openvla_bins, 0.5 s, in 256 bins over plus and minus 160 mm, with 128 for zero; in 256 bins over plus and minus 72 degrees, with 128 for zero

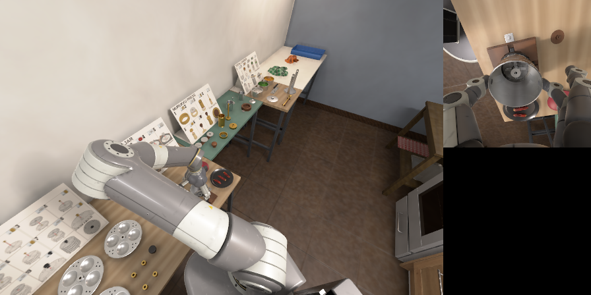R -121 224 961, 0 67 74, -65 -56 51, 89, tips 0 -60 176, 30 98 175, 0 52 178, -30 94 176. Base. Camera 976, 0 -67 -74

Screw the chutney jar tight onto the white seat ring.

130 128 129 128 182 187 125 128 128 128 128 128 128 128 128 128 128 128 128 128 128 128
